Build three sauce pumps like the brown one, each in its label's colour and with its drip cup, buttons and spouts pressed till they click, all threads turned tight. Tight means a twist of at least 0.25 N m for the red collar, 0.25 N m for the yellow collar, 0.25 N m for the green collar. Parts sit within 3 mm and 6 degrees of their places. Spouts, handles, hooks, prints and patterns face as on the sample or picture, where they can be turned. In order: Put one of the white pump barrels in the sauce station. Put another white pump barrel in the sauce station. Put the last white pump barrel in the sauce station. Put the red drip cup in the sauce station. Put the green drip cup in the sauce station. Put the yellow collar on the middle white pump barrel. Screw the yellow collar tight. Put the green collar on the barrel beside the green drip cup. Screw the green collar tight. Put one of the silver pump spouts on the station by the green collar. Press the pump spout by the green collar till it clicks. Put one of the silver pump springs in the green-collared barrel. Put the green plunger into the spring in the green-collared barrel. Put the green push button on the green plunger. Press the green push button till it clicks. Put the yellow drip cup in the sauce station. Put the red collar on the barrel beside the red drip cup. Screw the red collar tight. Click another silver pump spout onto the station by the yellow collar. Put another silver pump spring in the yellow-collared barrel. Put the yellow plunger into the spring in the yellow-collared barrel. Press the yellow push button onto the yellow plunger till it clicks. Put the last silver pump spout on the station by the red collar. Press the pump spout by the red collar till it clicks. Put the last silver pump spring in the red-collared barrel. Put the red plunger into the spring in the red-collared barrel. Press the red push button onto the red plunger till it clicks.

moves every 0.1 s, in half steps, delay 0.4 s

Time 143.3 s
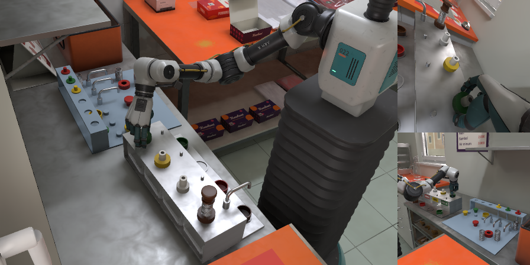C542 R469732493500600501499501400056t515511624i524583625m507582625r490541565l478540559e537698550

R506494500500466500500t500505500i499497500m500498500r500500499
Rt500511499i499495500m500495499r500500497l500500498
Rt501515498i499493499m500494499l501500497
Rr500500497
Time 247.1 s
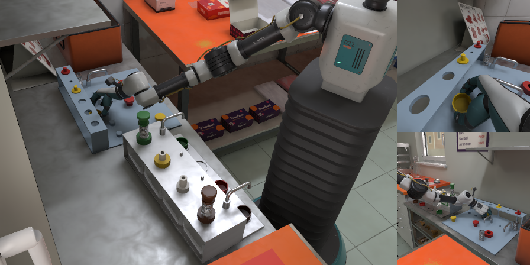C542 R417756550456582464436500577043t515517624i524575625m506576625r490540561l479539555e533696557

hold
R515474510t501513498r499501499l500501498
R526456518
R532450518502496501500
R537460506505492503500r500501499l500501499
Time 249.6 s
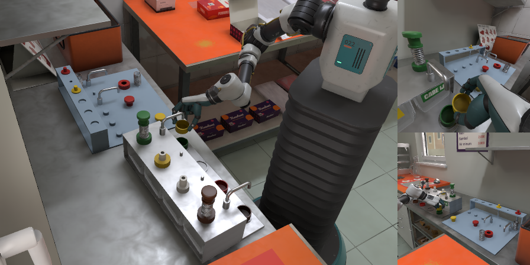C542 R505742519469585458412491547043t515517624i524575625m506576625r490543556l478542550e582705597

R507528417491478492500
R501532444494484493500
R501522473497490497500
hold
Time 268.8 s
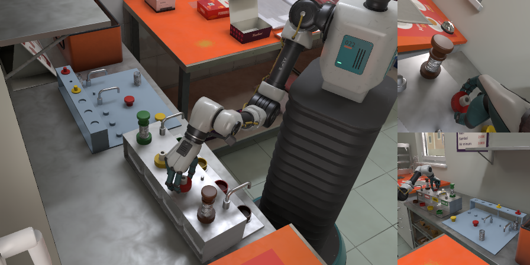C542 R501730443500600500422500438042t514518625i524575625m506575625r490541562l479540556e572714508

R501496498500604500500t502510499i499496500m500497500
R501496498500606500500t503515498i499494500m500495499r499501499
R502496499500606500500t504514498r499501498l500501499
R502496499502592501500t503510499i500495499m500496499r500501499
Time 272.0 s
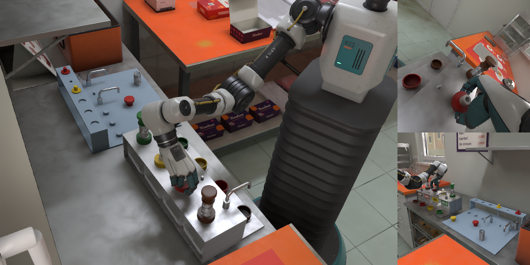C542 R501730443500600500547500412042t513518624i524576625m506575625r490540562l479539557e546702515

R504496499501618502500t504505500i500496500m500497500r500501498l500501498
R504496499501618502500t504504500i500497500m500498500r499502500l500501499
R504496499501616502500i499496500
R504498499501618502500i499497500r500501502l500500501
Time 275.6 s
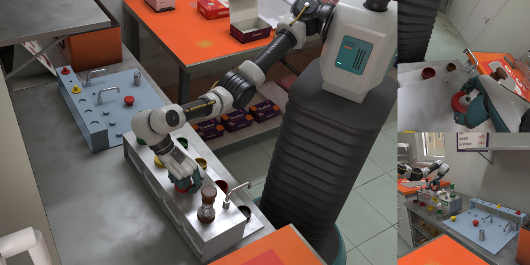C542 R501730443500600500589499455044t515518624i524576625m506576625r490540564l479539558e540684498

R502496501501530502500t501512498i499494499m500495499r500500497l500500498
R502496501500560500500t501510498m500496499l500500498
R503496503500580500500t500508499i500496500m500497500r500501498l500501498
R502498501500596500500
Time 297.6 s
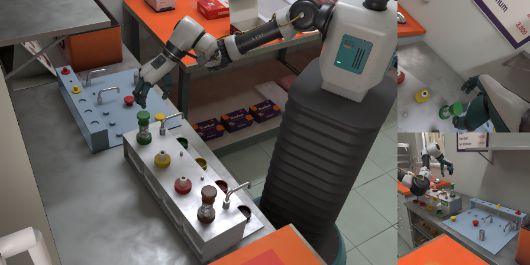C542 R477689488492600502418495442061t515508624i524585626m506585625r490540566l478539560e529690559

hold
B499498500
B498493500
B496486501
B494479502
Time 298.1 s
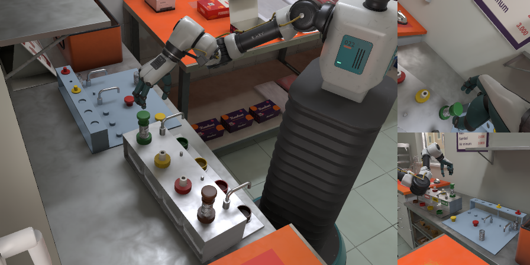C542 R477689488492600502419495442061t515508624i524585626m506585625r490540566l478539560e528689560

B491473502
B490468502
B489464503
B488461503
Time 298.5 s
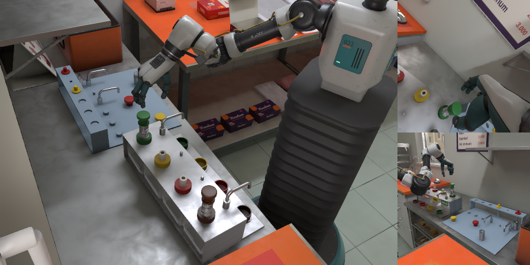C542 R475689490492600502419495442061t515508624i524585626m506585625r490540566l478539560e525689564

B487459503
B487458503
B487458503
B487459503
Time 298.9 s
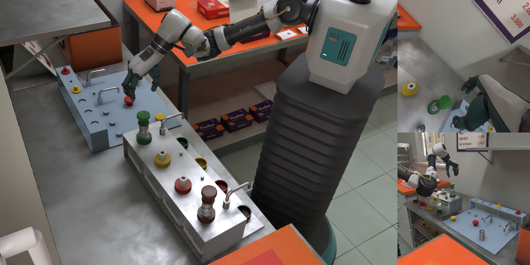C542 R465689501492600502419495441061t515508624i524585626m506585625r490540566l478539560e515689575

B487460503
B489464503
B490469502
B492474502
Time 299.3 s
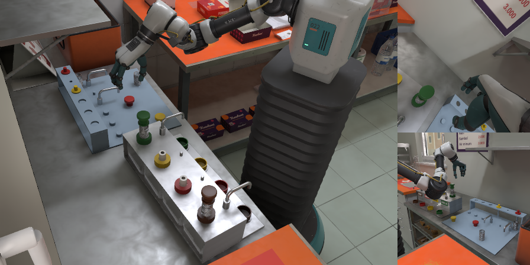C542 R454689514492600502420495441061t515508624i524585626m506585625r490540566l478539560e503689588

B494479502
B496486501
B498493500
hold
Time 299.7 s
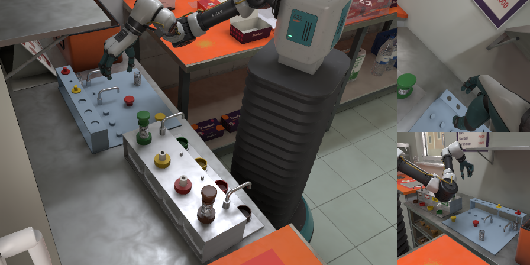C542 R445689525492600502420495440061t515508624i524585626m506585625r490540566l478539560e494690598

hold
hold
hold
hold
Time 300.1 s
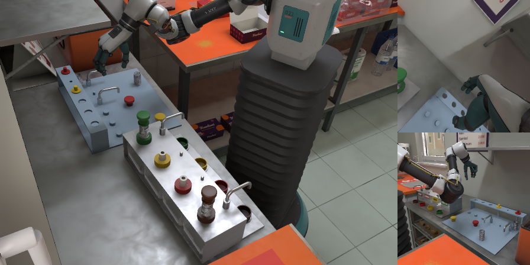C542 R442689528492600502420495440061t515508624i524585626m506585625r490540566l478539560e492690601

hold
hold
hold
R501498498t500502500i500499500m500499500
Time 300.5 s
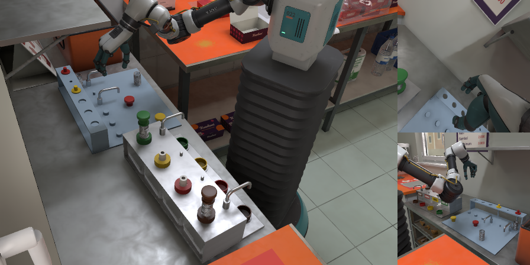C542 R442689528492600502420495440061t515508624i524585626m506585625r490540566l478539560e491689601

R484512494501492502500t500513500i500488500m500488500
R464530491503484503500
R443552491503474503500t500507500i500493500m500493500
R431566493503466503500t501510499i499495499m500495499r500500499l501500499
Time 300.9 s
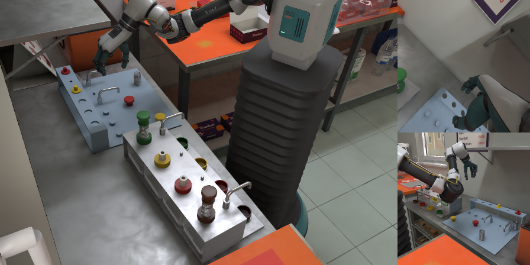C542 R442689528492600502420495440061t515509624i524585626m506585625r490540566l478539560e491689601

R422574504505462503500t500502500i500497500m500497500r500501500l501500500
R424574518505460503500i500498500m500498500
R433568542506462500500t501516496i499490498m500491497r500500498l500500499
R441560565505462496500t500499500i500499500m500499500r500499500l500499500
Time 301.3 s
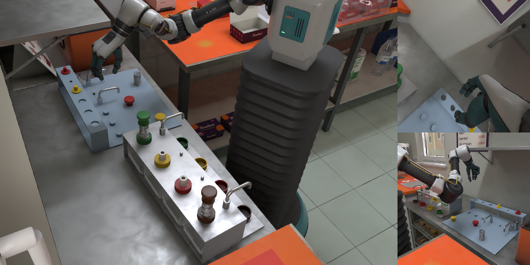C542 R433697526490599503429495430038t515520624i524574626m506574625r490540566l478539559e492690602

R459550576503462495500t500496501m500502501
R476540576500460494500i501505501r500500501l500500501
R490536574499460496500
R498532571497460497500
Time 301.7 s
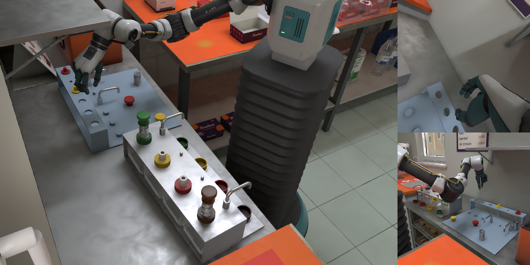C542 R418713532490599504451499413020t515531622i523566624m506566624r490540565l479539559e490686604

R507532577498462499500
R515534583496462501500
R523544587498462507500
R527556588498462509500
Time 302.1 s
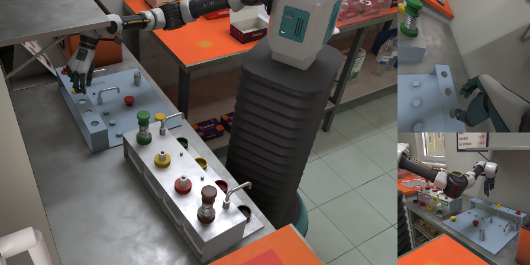C542 R412722547492600502477500403032t515523624i524571625m506571625r490540566l479539560e487678612

R524572570498466509500
R518584549500472506500
R513578523501478504500
R509560510502484501500
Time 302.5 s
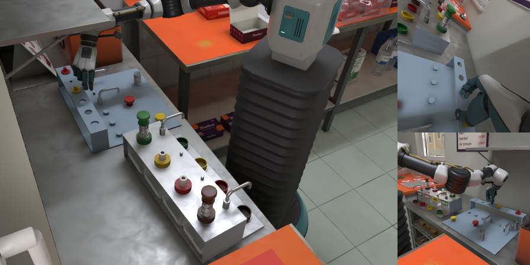C542 R414731564490599498503499400033t515523624i524571625m506571625r490540566l479539560e488670622

R507530502
hold
hold
hold
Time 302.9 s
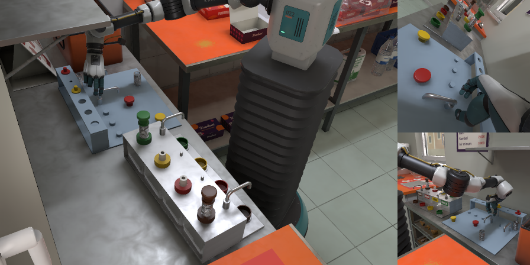C542 R417747573487599495522498402033t515523624i524571625m506571625r490540566l479539560e489678616

hold
R504496499
R504498499
R506510498
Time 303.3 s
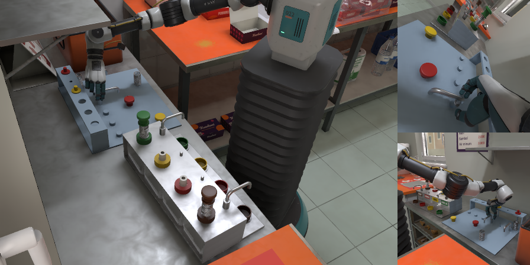C542 R417750573487599496524499403033t515523624i524571625m506571625r490540566l479539560e489679615

R506522500t500507500i500494500m500494500
R506528500t500513500i500488500m500488500
R504522499t500512500i500488500m500488500
R504510499t500503499i499498499m500498499
R504502499501500502500t501508497i499498499m500497498r500501498l500500498
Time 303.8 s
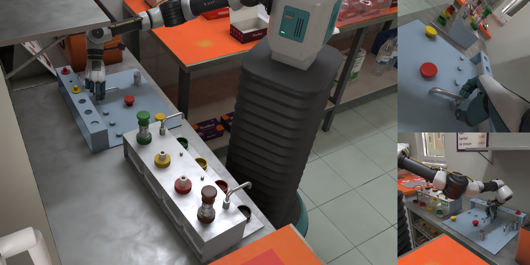C542 R417752573487599496524499403032t515523624i524571625m506570625r490540566l479539560e489681613

Rt502516494i499495497m500494496r500500497l501500497
Rt502519493i499492497m500492496r500500497
Rt502517494r500500497l501501497
Ri498492498m499492497r500500497
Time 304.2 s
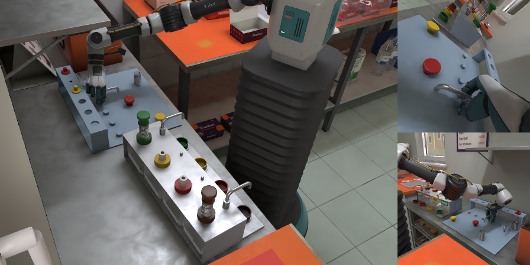C542 R417756573487599496524499403014t515532624i524561625m506561625r490540566l479539560e489683610

Rr500500497l500500498
Rr500500497l500500498
hold
Rr500501497l500501498
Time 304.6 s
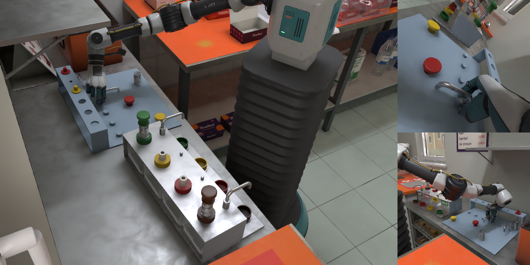C542 R417756573486599496524499403011t515534623i524561625m506561624r490540562l479540556e489683610

hold
R504484499
R504464501t501517494r499501499l500501499
R509444493500498500500t500514496i499493498m500494498
R517432479500496500500t500511497i499494498m501495498r500501499l500501499
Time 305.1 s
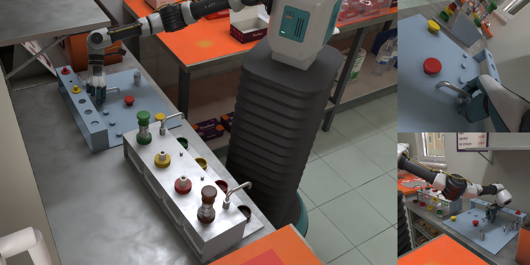C542 R417756573486599496524499403011t515534624i523561625m505560624r490541558l479541553e489683610

R532430458502492499500r500501499
R546432437504488499500t500512496
R559438421504486499500t501514495i499493497m499494497r500501499
R563444415501486498500t501516494i499492497m499493497
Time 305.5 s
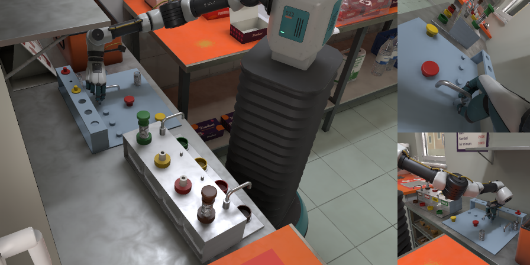C542 R418749572487599496525499403012t515534624i523561625m506561625r490542557l478542551e490678617

R565448415501488498500
R565448415501490498500t501516494i499491497m500492497
R568448416502492499500
R568448418
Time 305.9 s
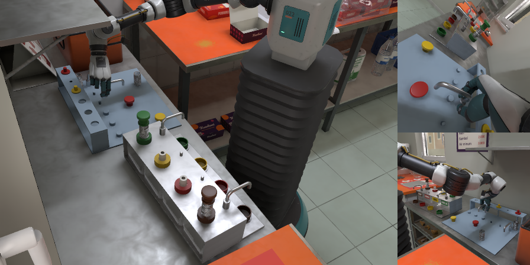C542 R427737559487599497533502405012t515534624i523561625m506561625r490543556l478542551e489672623

R571448421499498498500
R572446423498500499500
R575446427498502499500
R577446428
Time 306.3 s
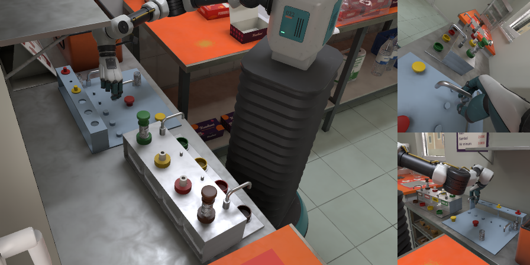C542 R440727543488599498539503408011t515535623i524561625m506561625r490543556l478542551e489674621

R579452427
R580456425
R582466423
R581476421
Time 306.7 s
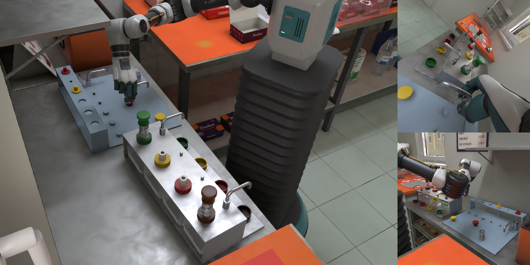C542 R455716528489599497538502408011t515535623i524561625m506561625r490543556l478542551e491681616

R578492417
R575506414499502498500
R574518410499504498500
R572528411500506500500
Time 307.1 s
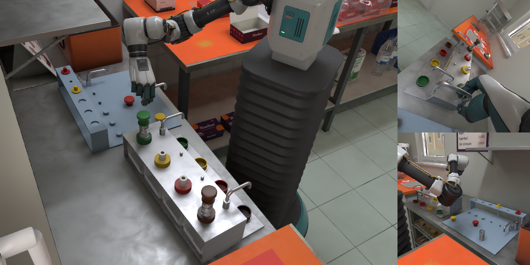C542 R472709513489599497538501408011t515535623i524561625m506561625r490543556l478542551e498699594

R566536412500506500500
R562546418500506500500
R551546431498506501500
R536544452498506501500
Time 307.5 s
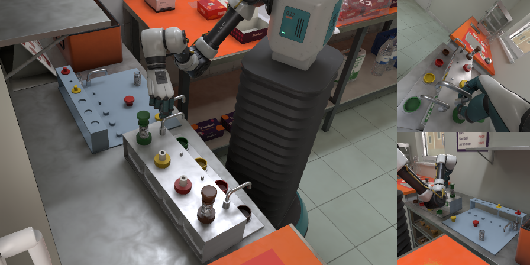C542 R487711495490599497536501407011t515535623i524561625m506561625r490543556l478542551e520712564

R520532476
R508516491
hold
hold
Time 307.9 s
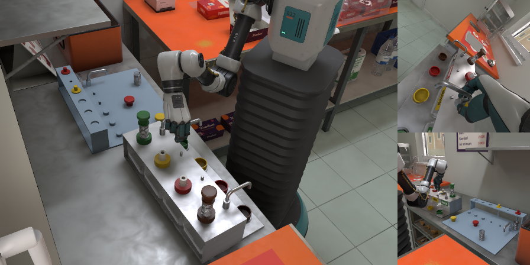C542 R498721480491600497532500405011t515535623i524561625m506561625r490543556l478542551e540714550

hold
R503500503496494499500
R502504506493488498500
R500508506493490498500
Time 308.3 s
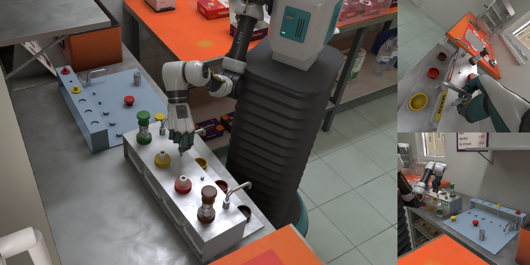C542 R499724478490599497531500405011t515535623i524561625m506561625r490543556l478542551e541714550

R501510502
R504514501
R504516499
hold
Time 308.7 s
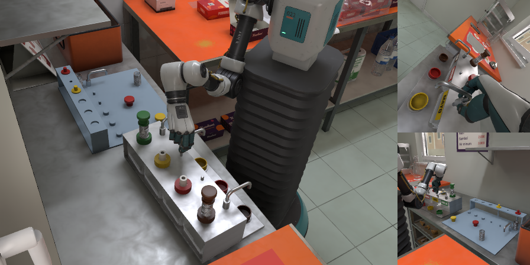C542 R499726478492599493536496407011t515535623i524561625m506561625r490543556l478542551e539716553

R502502501
R502496501
hold
hold
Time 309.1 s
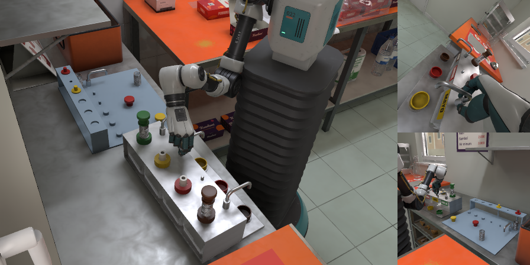C542 R499729478492599492537496407011t515535623i524561625m506561625r490543556l478542551e540716555

R502500499t500509497i499495498m500495498
R502502499t500501500i500499500m500499500
Rt500498500i500502500m500502500
R504492499502500499500t500497500i500504500m500504500
R503482497508498491500
R500476494514494484500t500503501i499497501m500496501r500497511l501497509
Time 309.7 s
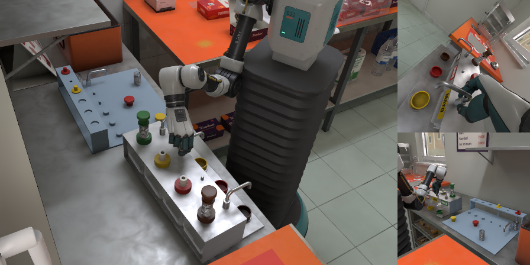C542 R499729478492599492537496407012t515534624i524561625m506561625r490543556l478542551e540716555

R499484496513494486500i499497501m500496501
Rt500504500i499495500m500495500
Rt500501499i500498499m500498499
Rt501508498i500496499m500496498r500501499l500500499
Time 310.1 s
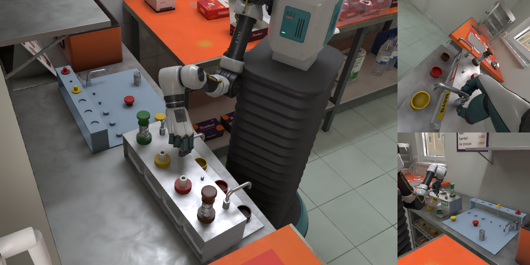C542 R500728478496600496537498407019t515531624i524565625m506564625r490543556l478542551e536714552

Rr500500498l500500498
Rr500500497l500500498
Ri499498499r500500497l500501498
Rt501506498i499498499m500497499l500501498
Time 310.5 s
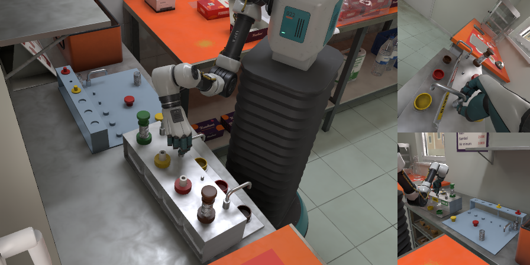C542 R499727478500600500539500408011t515534624i524560625m506559625r490540566l479539560e535713551

Rt501507497i499497499m500496498r500501498l500501498
Rt501508497r500501498l500500498
Rt501509497i500495499m500494498r500501498l500500498
R504500499t501510497r500500497l500501498
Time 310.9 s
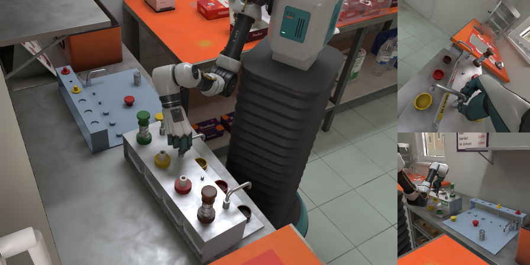C542 R499727478500600500539500408006t515537624i523558625m506559625r490540563l479540557e534713551

R504504501t501511496i499495498m500493497r500500497l501501498
R502508501t501513496i499495498r500501498l501501498
R502512501t501514495i499494498m499492497r499501498
R504514501t502515494m499492496l500500499
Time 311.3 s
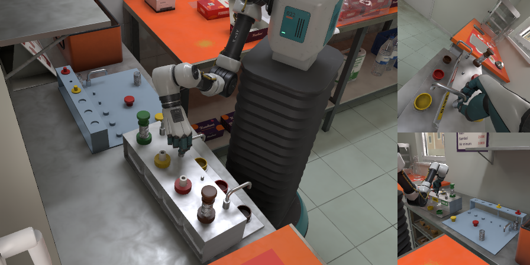C542 R499727478500600500539500408005t515538623i524557625m506558625r490541560l478540554e535713551

Rt502516494i498493498m500491496r500501499
Rt503516494m500491496r500501499l500500499
hold
hold
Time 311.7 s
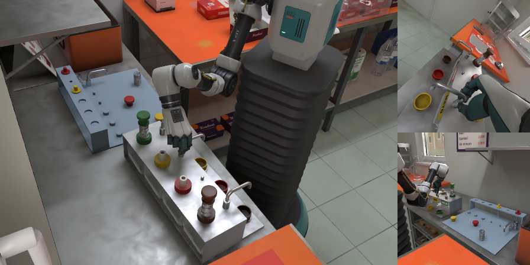C542 R499727477500600499539499408004t515538623i524556624m506558625r490542557l479541552e535713551

R502518501
R502522501
hold
hold
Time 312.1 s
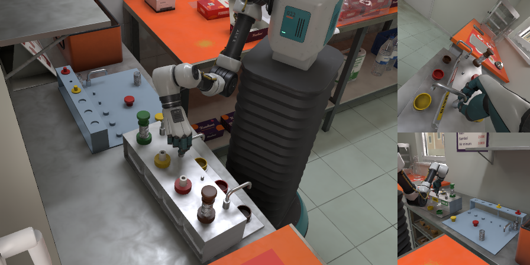C542 R499727477500600499539499408003t515539623i523556625m506558625r490543556l478541551e535713551

hold
R504524501t503519493i499492497m500490495
R504528501t503519492
R504530501t503520492i498492497
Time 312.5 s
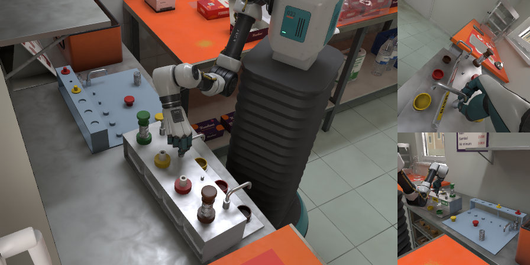C542 R499727477500600498539499408003t515539623i523556625m506558625r490543556l478541551e535713551

R504532501i498492497m499490495
hold
R504532501
hold
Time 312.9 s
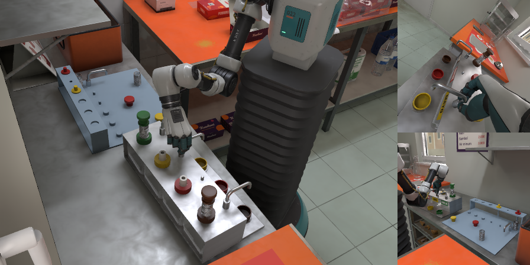C542 R499727477499600498539498408003t515538623i523556624m506557625r490543556l478541551e535713551

hold
R504514501t502511497i499496499m500495498
R504496501t499500500i500499500m500499500
R504492501t500498500i500502500m500502500
Rt500496500i500504500m500504500
R504494501t501492500i500510500m500509500r500499502l500499501
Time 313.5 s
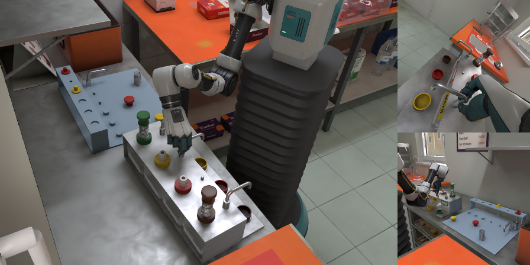C542 R499727477500600498539498408003t514538623i523556624m505557625r490543556l478541551e534713551

Rt501491500r500498504l500499504
Rt501493501i501506501r500499503l500499503
Rt501497501m501502501r500497504l501499505
Rr500499505l501499504
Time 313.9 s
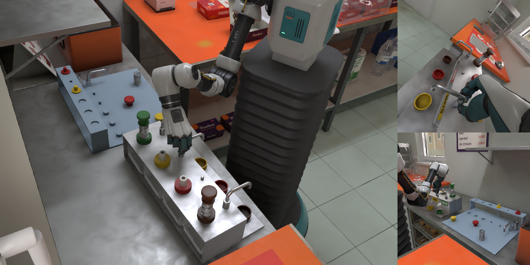C542 R499727477500600500539500408010t514534624i523559625m505560625r490543556l478541551e535713551

Rl501499504
R502492501r500501503l500500502
R502472501
R502448501500502500500t500495500i500505500m500505500
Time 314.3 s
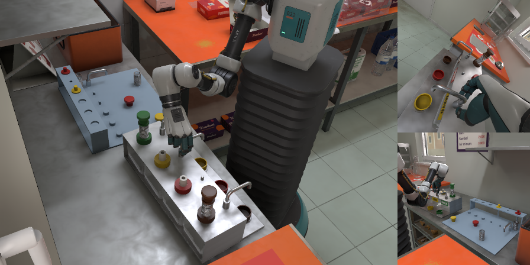C542 R499726478500600500539500408026t515526624i524567625m506567625r490540562l478539556e535713551

R497434505501512502500t500491500i500509500m500509500r500500501
R493432510501524502500
R485440519499534502500
R479454527497538503500
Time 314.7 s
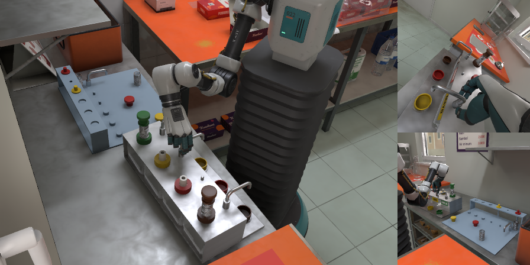C542 R499723478500600500539500408026t515526625i524567626m506567626r490540565l478539559e533712549

R472464533497540503500
R471466535497540503500
R469468536497540503500
R467472537497540503500
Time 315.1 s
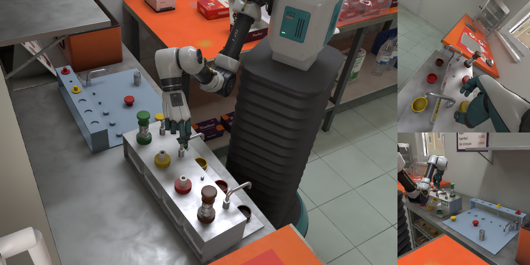C542 R497711480499600499522499403043t515518625i524576626m506576626r490540566l478539559e532711549

R465476539496540501500
R464476541496540501500
R463478544497538503500
R459480545497540503500
